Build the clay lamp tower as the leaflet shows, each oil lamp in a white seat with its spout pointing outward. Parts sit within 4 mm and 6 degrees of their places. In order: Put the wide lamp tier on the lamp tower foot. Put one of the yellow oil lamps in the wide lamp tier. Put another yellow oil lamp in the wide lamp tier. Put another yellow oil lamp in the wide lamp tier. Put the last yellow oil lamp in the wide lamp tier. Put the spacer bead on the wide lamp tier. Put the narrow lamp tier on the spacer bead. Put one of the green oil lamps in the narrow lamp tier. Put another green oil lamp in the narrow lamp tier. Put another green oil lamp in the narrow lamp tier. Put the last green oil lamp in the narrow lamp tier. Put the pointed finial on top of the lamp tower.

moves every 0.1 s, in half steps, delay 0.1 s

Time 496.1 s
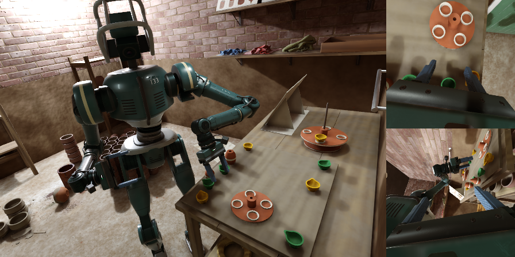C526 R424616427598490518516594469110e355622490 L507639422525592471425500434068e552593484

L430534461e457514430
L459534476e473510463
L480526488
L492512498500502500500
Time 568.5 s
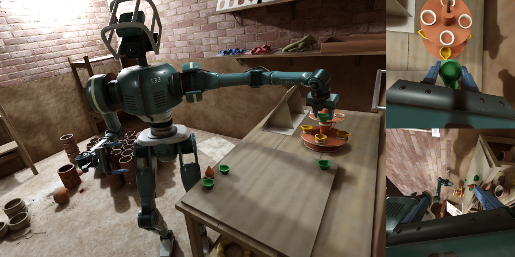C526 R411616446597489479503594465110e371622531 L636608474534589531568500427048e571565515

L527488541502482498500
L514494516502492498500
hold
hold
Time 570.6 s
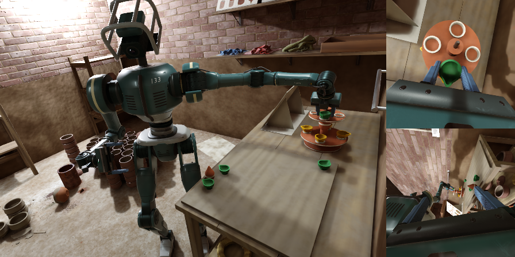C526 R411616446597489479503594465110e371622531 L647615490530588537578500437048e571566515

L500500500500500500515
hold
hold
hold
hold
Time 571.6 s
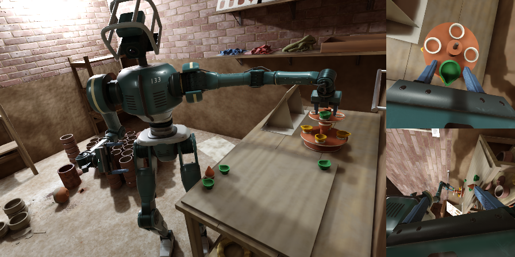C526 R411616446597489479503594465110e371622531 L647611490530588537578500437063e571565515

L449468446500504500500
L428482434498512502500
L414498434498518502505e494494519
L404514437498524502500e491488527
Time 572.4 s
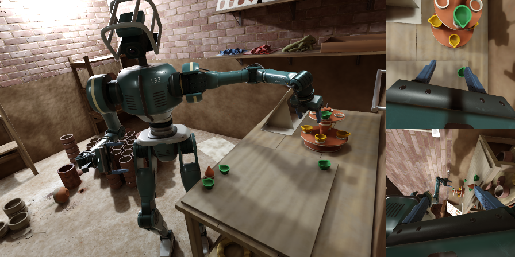C526 R411616446597489479503594465110e371622531 L614608465537589527560499420068e569562521

L396528442499532506500e506502485
L396530442499532506500e509502477
L396528442497532504500e512496464
L394528442497532504500e515492454
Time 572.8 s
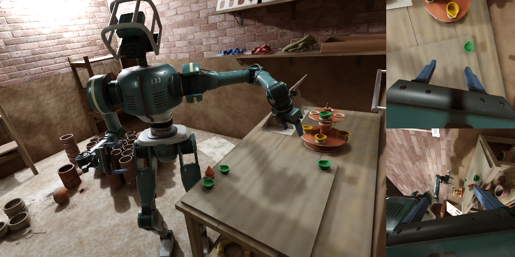C526 R411616446597489479503594465110e371622531 L591614452539590517539500408068e570562518

L395530444499530506500e515496442
L394528442501532506500e517492425
L401526445498530504500
L408528453498528504500
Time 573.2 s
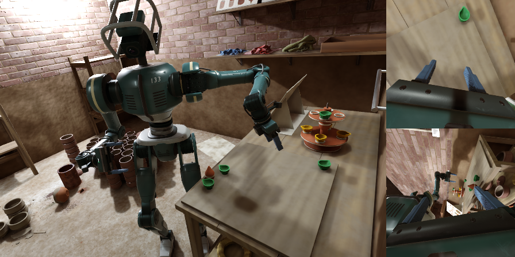C526 R411616446597489479503594465110e371622531 L568620440539592506516500401068e574559505

L425520461498522504500
L446514472500516504500
L470508483500510502500
L489504493
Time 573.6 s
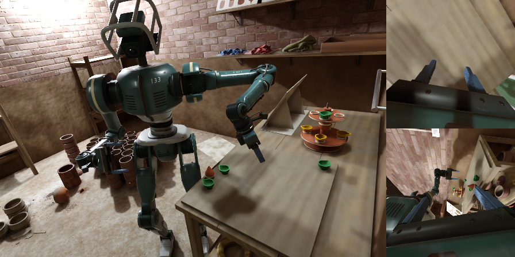C526 R411616445597489479503594465110e371622531 L551625431538593499499500400068e575557490

L498500498
hold
hold
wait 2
L500500498
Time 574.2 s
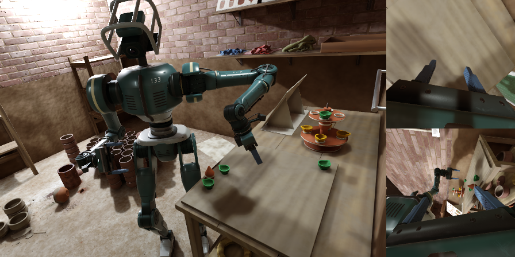C526 R411616446597489479503594465110e371622531 L549625430537593498497500400068e575557488

hold
hold
hold
B498501500
B493505500
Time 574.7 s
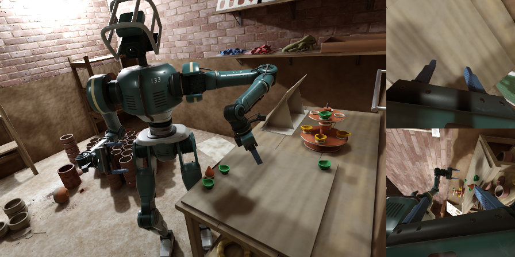C526 R411616446597489479503594465110e371622531 L549625430537593498497500400068e575557488

B486511500
B479517501
B472522501
B466526501
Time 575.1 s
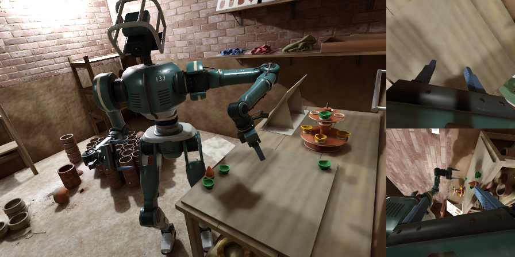C526 R416616452597489479503594465110e375622536 L555625437538593499497500400068e579557493

B461529500
B458531501
B456533501
B455535501
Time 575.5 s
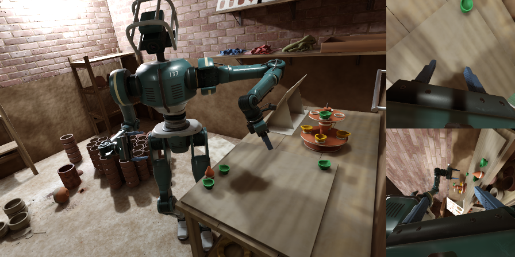C526 R430616470597489479503594465110e388622553 L569625455538593499498500400068e592557510

B454535501
B455534501
L500500500 B458532501
B462529500
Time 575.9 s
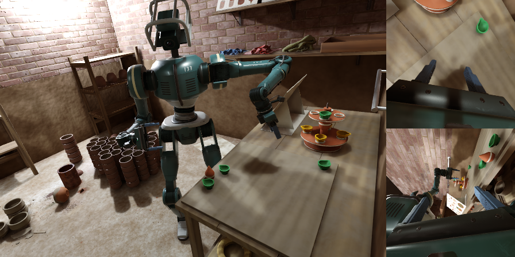C526 R446616490597489480503594465110e404622573 L585625476537593499498499400068e608557531

B466526500
B472522501
B478517501
B485511500
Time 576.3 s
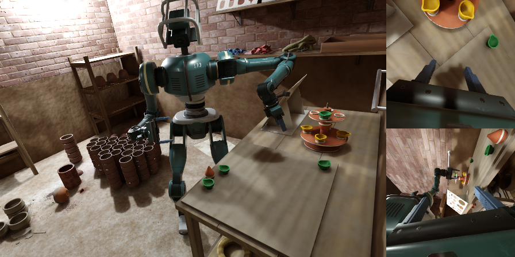C526 R457616505597489480503594465110e416622588 L596625490537593499498499400068e620557547

B492506500
hold
hold
hold
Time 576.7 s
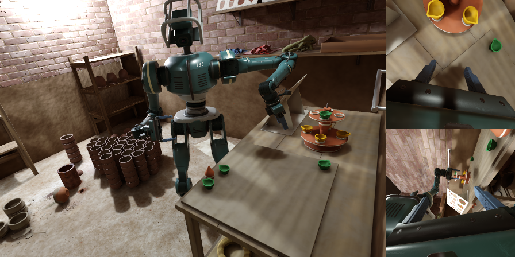C526 R459616507597489480503594465110e419622592 L598625493537593499498499400068e623557551

hold
hold
L478502486500506500500
L453506471500512502500
L429508456500520502500
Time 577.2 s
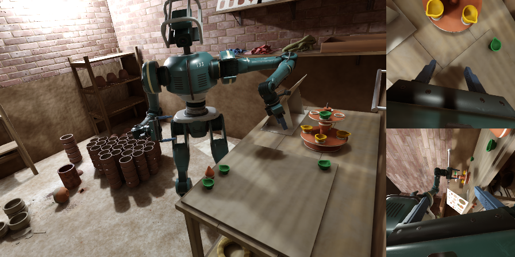C526 R459616507597489480503594465110e419622592 L596625492537593498496499400068e623557549

L411510443500524502500
L398512437500526504500
L394512435500528504500e452494379
L394512435500530504500e441494388
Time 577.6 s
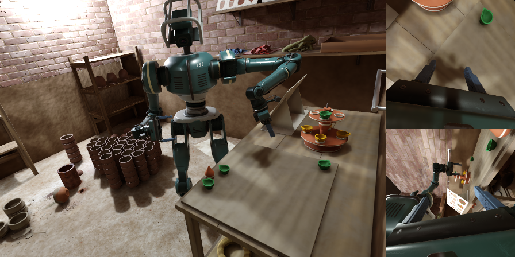C526 R459616507597490480503594465110e419622592 L578628480535593492479500402068e618556526

L394512435502530504500e434498395
L394514435502528504500e427504403
L394514437500528504500e423510418
L394516437500530504500e419510426
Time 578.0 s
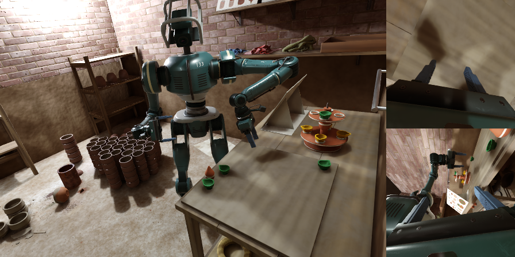C526 R459616507597489480503594465110e419622592 L554631466530594487458501409068e603555501

L394516435500530504500
L394520437500528504500
L396522437502528504500
L396524437502530504500
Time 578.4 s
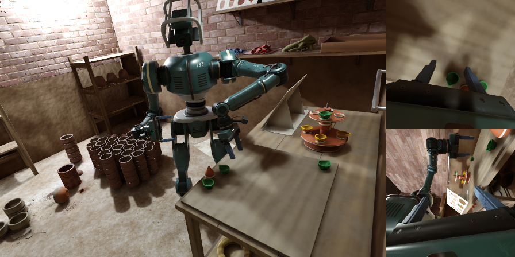C526 R459616507597489480503594465110e419622592 L530635452525595481439500421068e584558486

L399528439500528502500
L407532444500526502500
L422534450500522502500
L450536465500514502500
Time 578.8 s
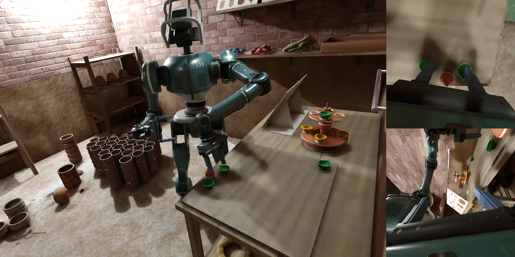C526 R459616507597489480503594465110e419622592 L508641438519596479424501435068e563564479

L474532481500508502500
L491518491
hold
hold
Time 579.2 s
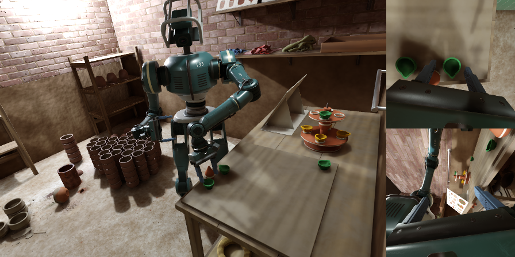C526 R459616507597489480503594465110e419622592 L500647433516596478419500441068e554568478

hold
L499518494498502500500
L497532490498504500500
L495534494500504500500
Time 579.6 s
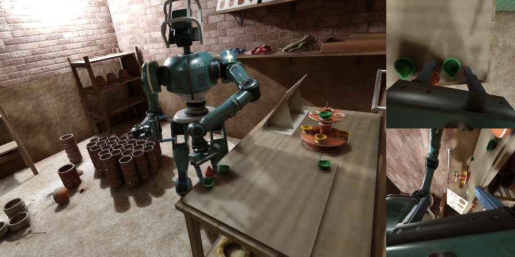C526 R459616507597489480503594465110e419622592 L500649433516596477419500442068e554569478

L498528500
L500522500
L502518500
hold
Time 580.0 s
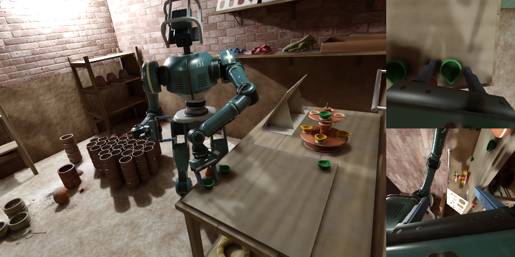C526 R459616507597489480503594465110e419622592 L499655432516596477418500443068e552573478

L500502500
L498500500500500500474
hold
L500500500
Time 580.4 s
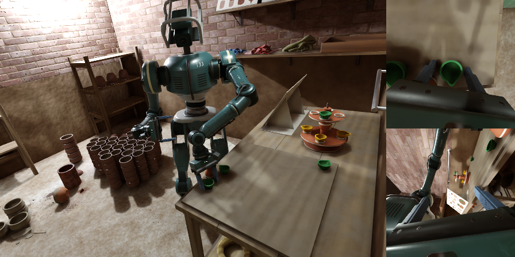C526 R459616507597489480503594465110e419622592 L499657432516596477418500443064e551574479

hold
hold
hold
L500496500500500500494e500490498
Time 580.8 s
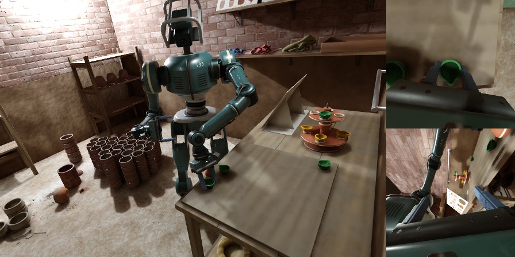C526 R459616507597489480503594465110e419622592 L499657432516596477418500443047e551574479

L500482500
L500466500
L500454500
L500448500
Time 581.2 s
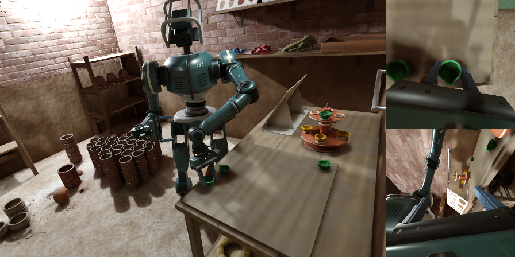C526 R459616507597489480503594465110e419622592 L499652432516596477418500443047e552571478

L500456500
L500470502500500500500
L500484500
hold
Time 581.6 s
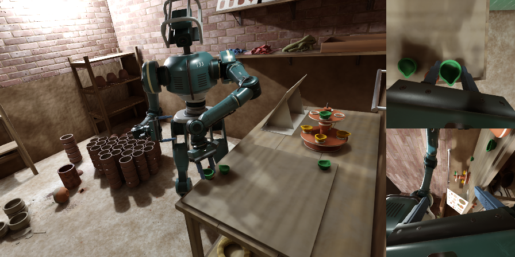C526 R459616507597489480503594465110e419622592 L499643432515596477418499443047e554566477

hold
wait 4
L498500500
hold
hold
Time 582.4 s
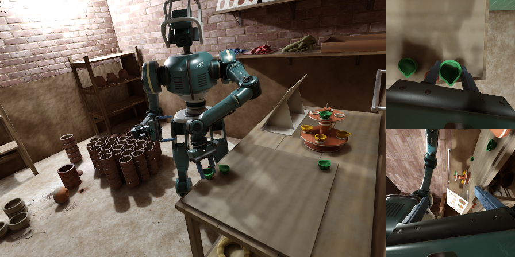C526 R459616507597489480503594465110e419622592 L499643432516596477418500443047e554565477

hold
L506476503
L517450508
L541432522
L564430537
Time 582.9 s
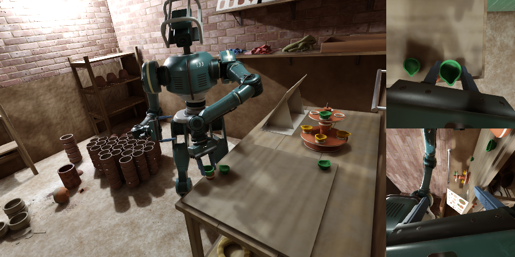C526 R459616507597489480503594465110e419622592 L501638433515596477418499443047e557562477

L583436545
L596448552
L603458555e606466551
L605464557500500498500e603470561
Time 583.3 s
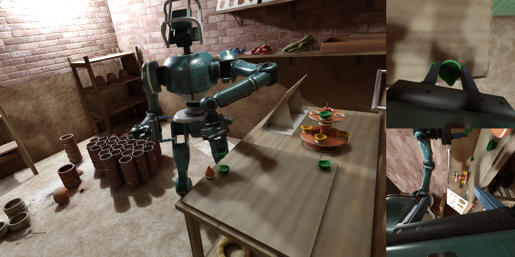C526 R459616507597489480503594465110e419622592 L518624442515596477418499443047e578554483

L607470559e603480573
L609474558e598488584
L609478558e591494595
L609482558e582498604
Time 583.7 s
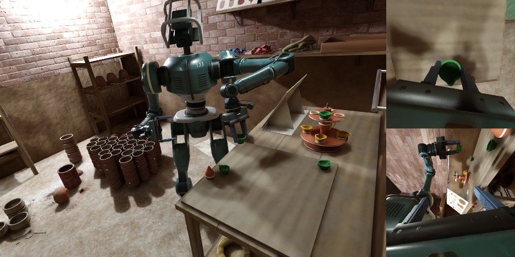C526 R459616507597489480503594465110e419622592 L542616455515596476418499443047e600549499

L609486558
L611486560
L611488560502498498500
L609488558
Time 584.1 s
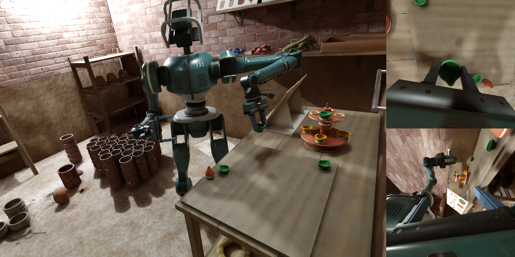C526 R459616507597489480503594465110e419622592 L566612468515596477418499443047e618551525

L609488558
L609490558
L609490558
L607490561e483536621
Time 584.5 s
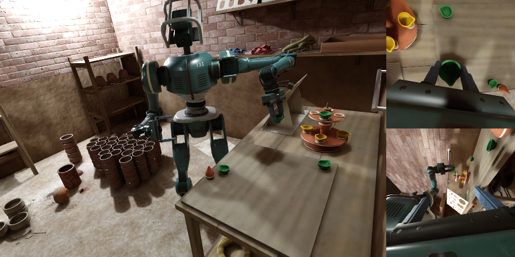C526 R459616507597489480503594465110e419622592 L590610481515596477418499443047e623557556

L607492561e473540606
L607492559
L609490556
L607490559
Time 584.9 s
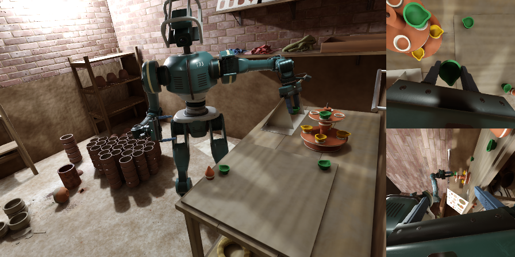C526 R459616507597489480503594465110e419621592 L614607494515596477418499443047e618565580

L598490553e477514545
L588492549e483514528
L566494535
L543496523
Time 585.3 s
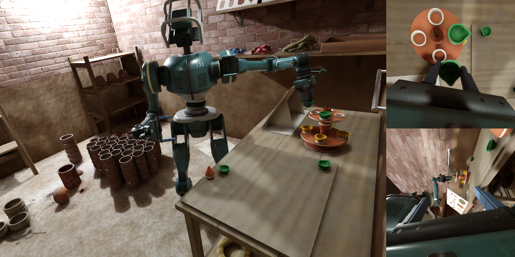C526 R459616507597489480503594465110e419622592 L636605506515596477418499443047e613567591

L521498510
hold
L500500500
hold
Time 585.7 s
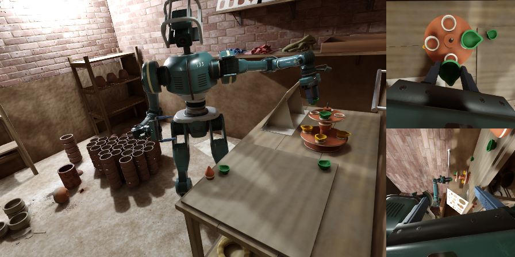C526 R459616507597489480503594465110e419622592 L642605509516596477418500442047e612567592

L500502498
L506516485
L511530475498500498500
L508534479
L501532492e500506498
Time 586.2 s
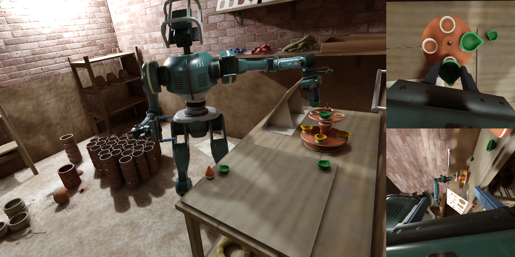C526 R459616507597489480503594465110e419622592 L643608507516596477418500443047e613567591

L500524500e498508500
L500518502
L500514500
L500512500
